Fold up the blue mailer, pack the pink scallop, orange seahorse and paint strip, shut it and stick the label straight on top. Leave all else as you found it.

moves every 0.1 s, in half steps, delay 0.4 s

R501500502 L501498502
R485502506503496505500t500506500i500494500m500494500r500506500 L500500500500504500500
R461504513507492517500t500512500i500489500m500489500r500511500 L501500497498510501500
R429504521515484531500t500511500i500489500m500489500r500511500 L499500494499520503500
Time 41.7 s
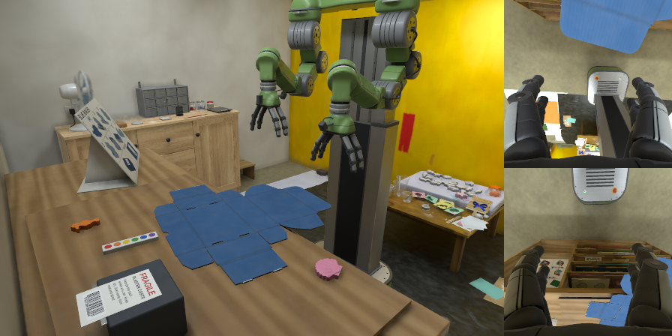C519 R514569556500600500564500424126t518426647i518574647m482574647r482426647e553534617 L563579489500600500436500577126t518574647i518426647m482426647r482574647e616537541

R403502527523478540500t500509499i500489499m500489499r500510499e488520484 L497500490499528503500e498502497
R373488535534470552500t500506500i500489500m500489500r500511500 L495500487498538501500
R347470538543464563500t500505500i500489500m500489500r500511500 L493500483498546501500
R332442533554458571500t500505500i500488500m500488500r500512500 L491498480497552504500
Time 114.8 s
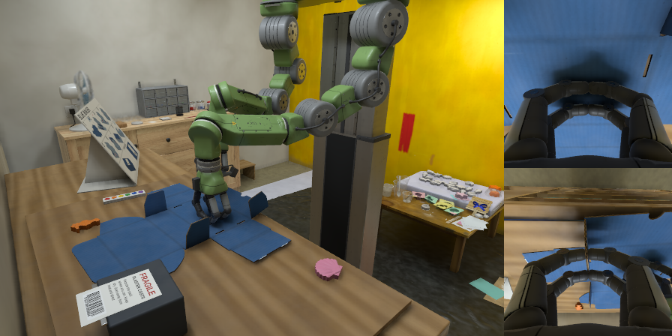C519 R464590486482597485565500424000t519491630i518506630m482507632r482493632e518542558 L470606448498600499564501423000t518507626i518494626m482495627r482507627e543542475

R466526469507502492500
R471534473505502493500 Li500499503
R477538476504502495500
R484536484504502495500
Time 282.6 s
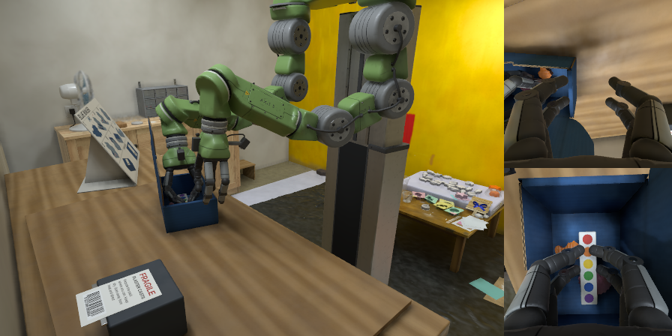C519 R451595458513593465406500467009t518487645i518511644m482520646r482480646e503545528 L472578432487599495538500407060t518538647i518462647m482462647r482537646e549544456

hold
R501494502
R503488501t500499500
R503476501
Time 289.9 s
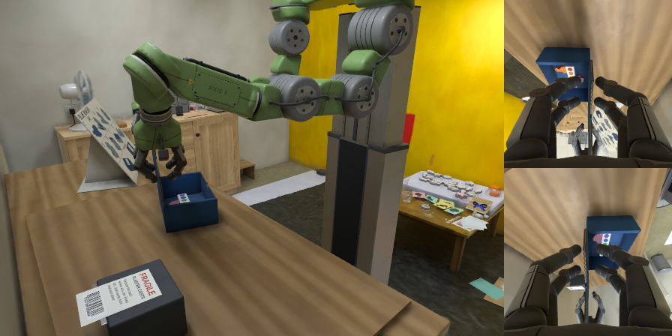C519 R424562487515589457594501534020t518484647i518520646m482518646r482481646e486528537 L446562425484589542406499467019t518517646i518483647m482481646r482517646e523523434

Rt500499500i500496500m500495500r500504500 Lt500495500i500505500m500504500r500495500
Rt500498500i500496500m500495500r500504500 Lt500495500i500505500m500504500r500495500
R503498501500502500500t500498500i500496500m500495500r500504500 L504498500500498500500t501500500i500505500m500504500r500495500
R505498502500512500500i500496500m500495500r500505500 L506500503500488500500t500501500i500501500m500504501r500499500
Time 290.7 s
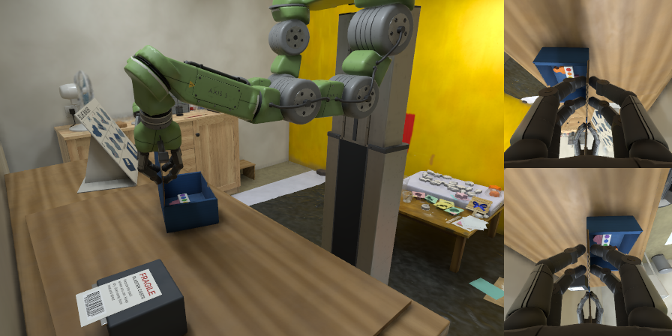C519 R425563486514589457594501533005t518489647i518511646m482509647r482490646e486529537 L446562426484589542406499467000t518508647i518491648m482490646r482508647e523524435

R526498501498566501500t500515493i500485491m500478489r500516491 L519498517501434502500t500481490i500525486m500524486r500477487
R526500497497568502500t500519490i500479487m500473485r500522487 L518498520502434503500i500524487r500478488
R524500493497568504500t500518491i500481489 L514500520502432503500m500524487
R523502492497566504500i500482490 L512502521502432503500
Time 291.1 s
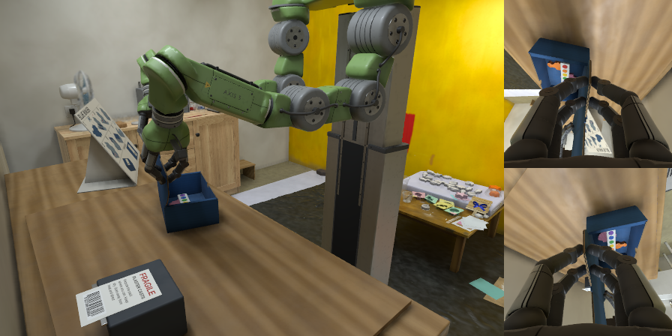C519 R426563487502589455600501507002t518488647i518506646m482510647r482493647e494534539 L448562426473589536418499443000t519508647i518494647m482491646r482506646e530530439

R524502489495566503500r500521488 L511502524501432506500
R525502488493566504500 L512502525500434509500
R525502488492568507500 L510502526501434511500
R525502488491568508500 L510504526502434512500
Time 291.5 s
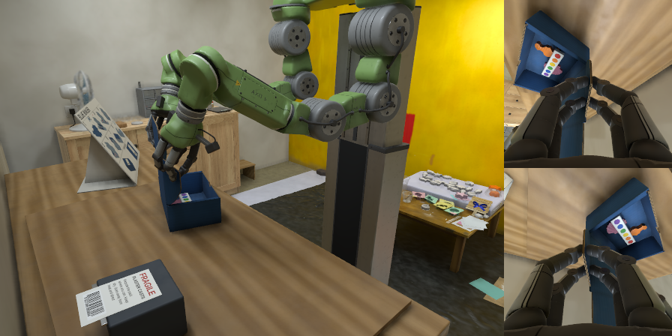C519 R431563487480588458592502460000t518490646i518504644m482507646r482494646e508540541 L451562429458588520453498412000t518508647i518495646m482491646r482505646e542538447

R527506487488564511500 L511508528503438517500
R533516493482550524500 L520518528499448531500
R542526501477536541500 L534528527492464546500
R550536511475520553500 L543538524484480557500
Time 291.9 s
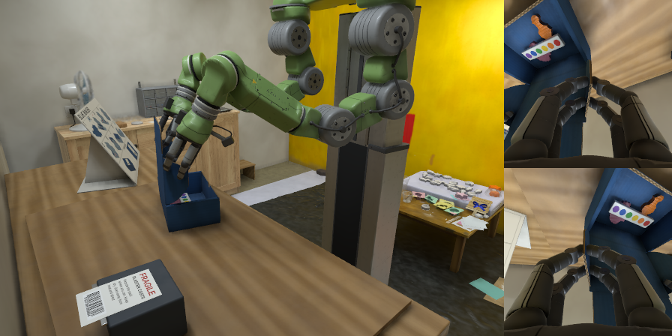C519 R435563485459586469563502423000t518491646i518504644m482507646r482494646e518543542 L453563433449586498499497400000t518508647i518495646m482491646r482505646e551544455

R548544516476508559500 L548546519480494562500
R541550516476500564500 L542554513476500564500
R535552513478498563500 L537556509475500562500
R526546509483498551500 L527546508480500550500
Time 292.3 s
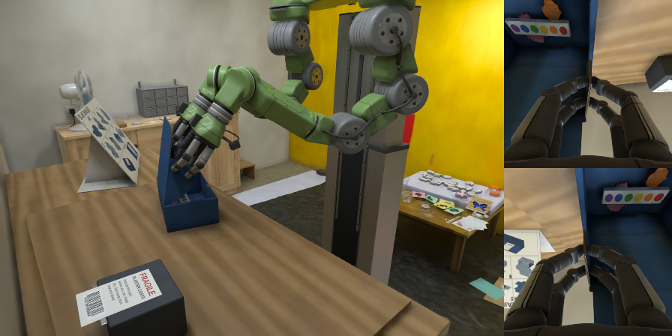C519 R440566484436574479531499405000t518491646i518504645m482507646r482494646e530549548 L456565438437574477536501407000t518508647i518495646m482492646r482505646e565551462

R516536505489498534500 L517538506486502533500
R505520502494498517500 L506524503494502517500
hold
R500500500499500503500
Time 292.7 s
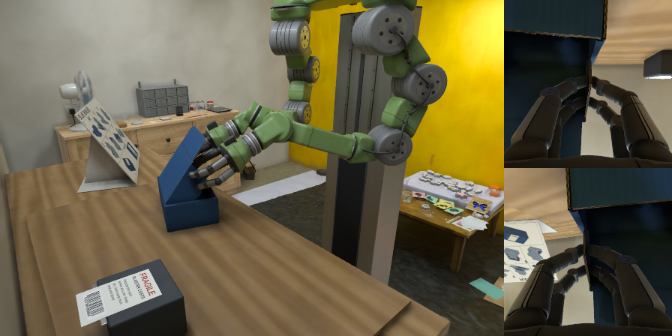C519 R448573486411537472528496404000t518491646i518504645m482508646r482494646e543557569 L464573440414537466538504408000t518507646i518494646m482491646r482504646e594561465

hold
hold
R505500502t500512494i500486492m500481490r500517491
R507498505500498500500t500504498i500495498m500493497r500506498
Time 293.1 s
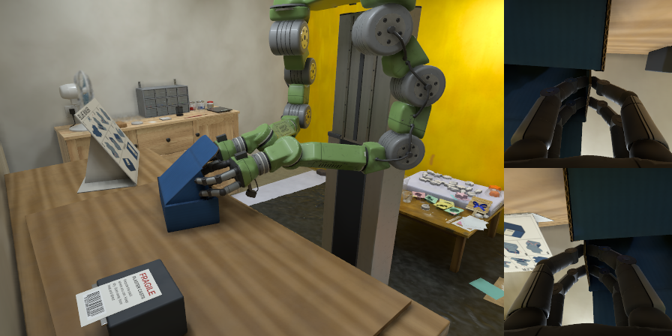C519 R450578487407521469530496405000t518491646i518504645m482507646r482494646e544560574 L466577441409521465536505407000t518507646i518494646m482491646r482505646e601563465

R506498503t500499500i500501500m500501500r500499500
R506498503t500499500i500501500m500501500r500499500
R517496506t500498500i500501500m500502500r500499500 Lm500524486r500479489
R532492512t500498500i500502500r500498500
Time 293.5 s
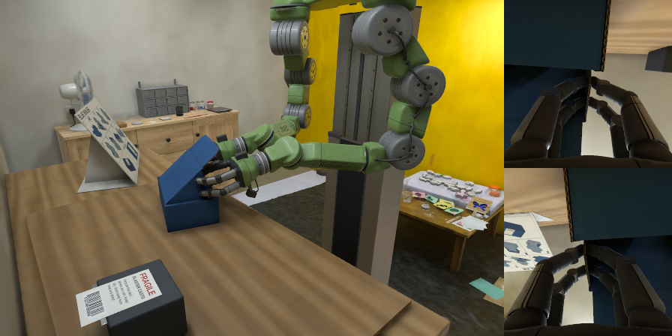C519 R450578487407521470530496405000t518491646i518504645m482507646r482494646e544560574 L466577441409521465536504407000t518507646i518494646m482491646r482505646e601563465

R549482514508494498500t500497500i500503500m500503500r500497500
R562472513519486496500e495480553 Le500498500
R571458508536472491500t500499500i500504500m500504500r500497500
R573448500552460487500i500504501r500497500
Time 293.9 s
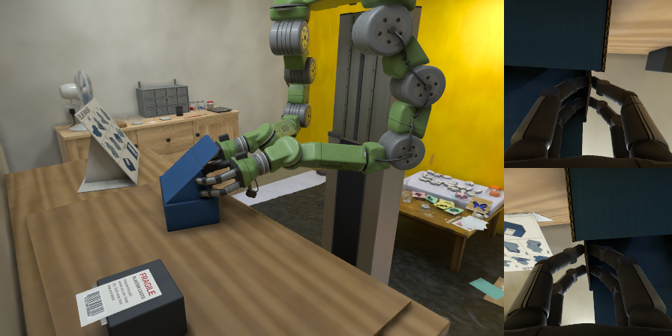C519 R452577488407521469531496405002t519489646i518507645m482509647r482491646e545559576 L466577441409521465536504407000t518507646i518494646m482491646r482505646e600563465

R569438493560452484500i500504501
R564436487562450483500i500503501r500498500
R551434476562450483500
R540434466564448482500
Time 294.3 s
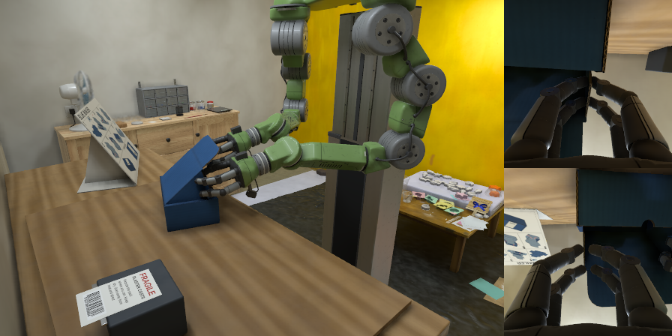C519 R464572490412529463540507409007t518486647i518509645m482512647r482489646e544554586 L466577442409521465536504407000t518507646i518494646m482492646r482505646e600563465

R529436458564448482500i500501500
R517440453564448482500
R493458447560450484500
R472476442557452484500
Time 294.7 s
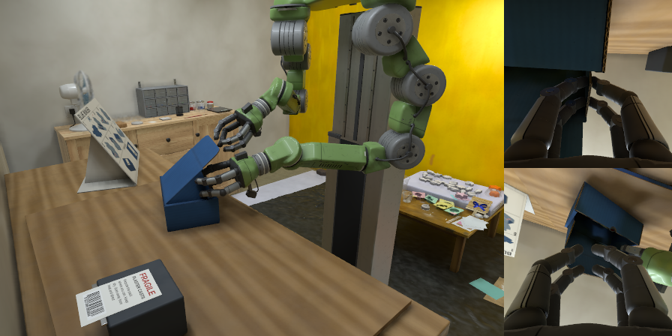C519 R477561488431556455569534436011t519486647i518513646m482514647r482486646e544547586 L466577442409521465536504407000t518507646i518494646m482492646r482505646e600563465

R457492439556454485500
R449498437552456487500
R459510447544462489500
R480524468532474491500
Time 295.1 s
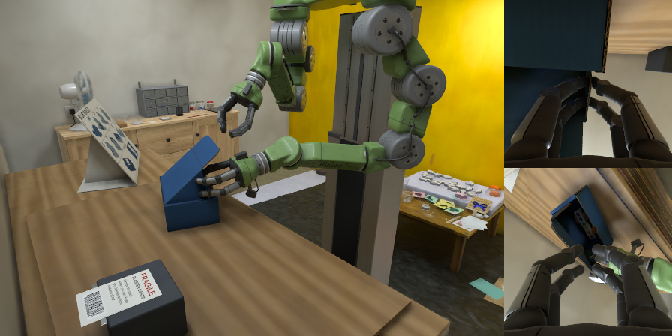C519 R481550479454581464589543483012t518486647i518514646m482514647r482486646e537540561 L466577442409521465536504407000t518507646i518494646m482492646r482505646e600563465

R503534489518486495500
R518534504506494499500
R518524508
hold
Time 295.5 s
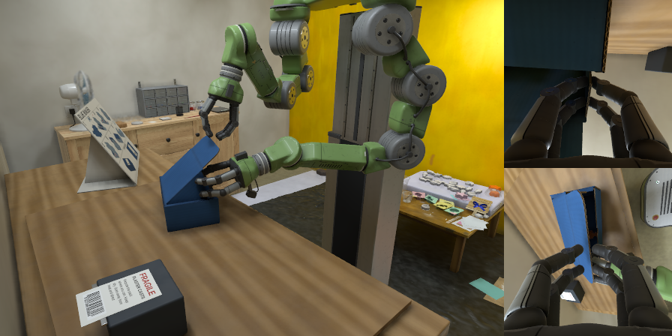C519 R473550467471595485592532524012t518486647i518514646m482514647r482486646e522533533 L466578441409521465536504407000t518507646i518494646m482492646r482505646e601563465

hold
hold
Rt500499500 L505498504t500486493i499519490m499519490r499484492
L508498507500502500500t500495498i500507497m500507497r500494498
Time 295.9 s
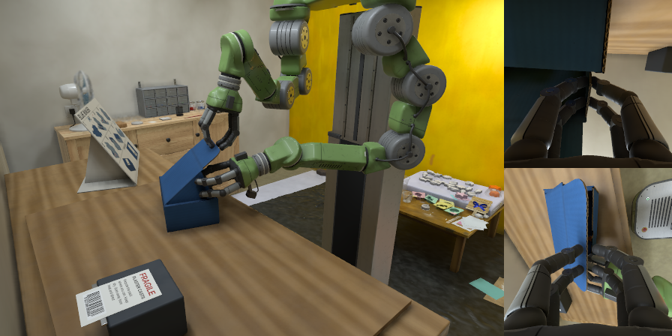C519 R474557466474596491590528533012t518486647i518514646m482514647r482485647e522534532 L466578441409521465536504407000t518507646i518494646m482492646r482505646e601563465

L507498505t500501500i500499500m500499500r500501500
L506496503t500501500i500499500m500499500r500501500
L518494508t500502500i500498500m500498500r500501500
Rt500501500 L535490513499500498500t500502499r500502499
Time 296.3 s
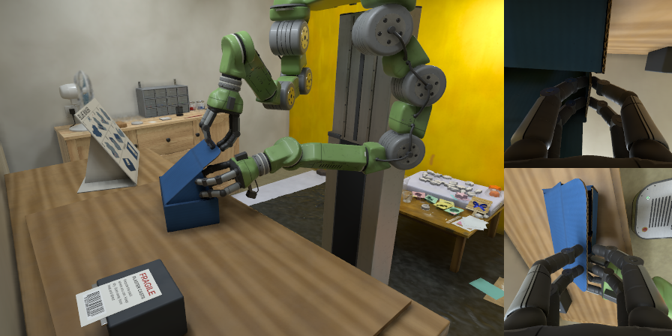C519 R474557466474596491590528533012t519486647i518514646m482514647r482485646e522534532 L466578441409521465536504407000t518508647i518494646m482492646r482505646e601563465

L547488510492504486500t500505499i500493499m500495499r500507499
L549490502485510469500t500510499i500488499m500489500r500514499
L540492489478516453500t500514500i500482499m500484500r500517500
L525492479471520441500t500517501i500478499m500481501r500519501e481482520
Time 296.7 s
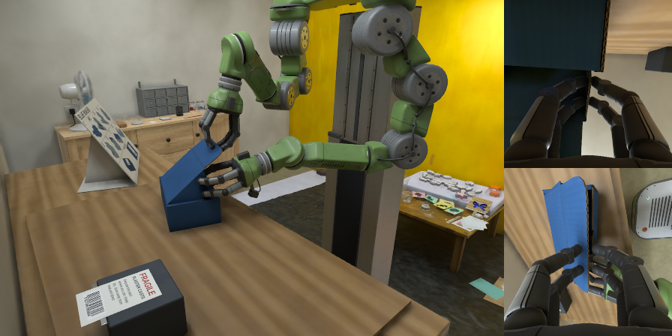C519 R474557466474596491590528533013t519485647i518514646m482514647r482485646e522534532 L468577442408521466535504407002t518510647i518492647m482489646r482507647e603562464

R501500502 L516494475466524432500t500518500i500474498m500480500r500519500e449504515
L514496476466528427500t500518500i500481500m500481500r500519500e426512503
L510496474467530425500t500518500i500485501m500481500r500519500
L503496473468534424500t500513500i500491501m500486500r500515500
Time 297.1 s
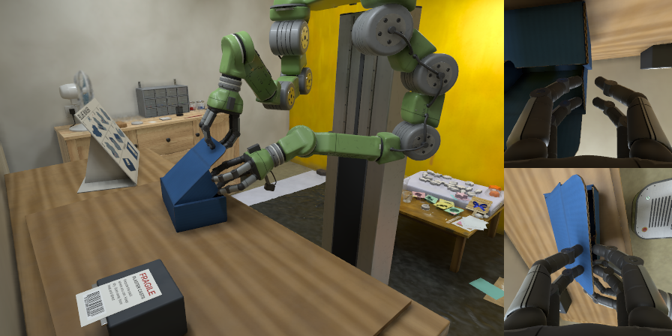C519 R475557466474596491590528533012t518486647i518514646m482514647r482485646e522534532 L477576442412536469529489405023t518520646i518480646m482480646r482518646e610555466

L494496473471536424500t500508500m500493500
L488496475473538428500
L480498477483546434500
L471502482496554440500
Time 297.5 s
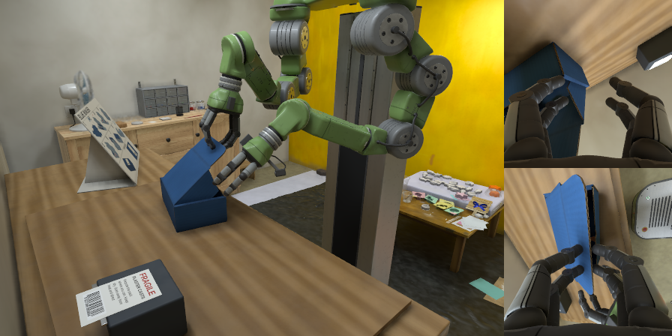C519 R474557466474596491590528533012t518486647i518514646m482514647r482486646e522534532 L481576437431567471499459409070t518542647i518456646m482457647r482541647e597556467

L457506490517560453500
L445512496538562469500
L441514501550562479500
L441514501552560482500
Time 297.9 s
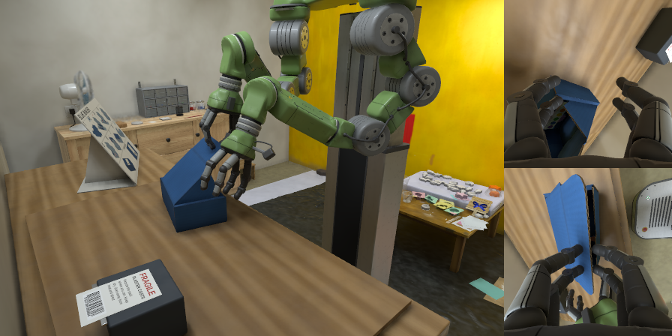C519 R474557466474596491590528533012t518486647i518514646m482514647r482486646e522534532 L479577432463588472452456424083t518550647i518451646m482451647r482550646e572551463

L458520503539544487500
L477532504522524494500
L492540507510510497500
R505498504t500499500 L499536507
